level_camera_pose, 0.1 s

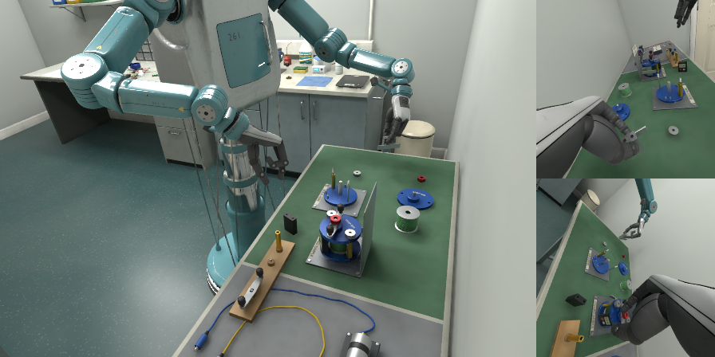R -29 447 713, 14 94 -31, 91 0 42, 12, tips 15 28 124, 15 65 126, 7 44 74. L 342 540 1044, -33 94 -4, -13 0 99, 5, tips 15 -31 124, 16 -57 125, 6 -45 63. Base. Camera 656, -5 53 84, 100 9 0
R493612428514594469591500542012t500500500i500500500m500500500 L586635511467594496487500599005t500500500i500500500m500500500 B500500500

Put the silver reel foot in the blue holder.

Rm500499499 L584633514466594501504500600000t501488496i502512495
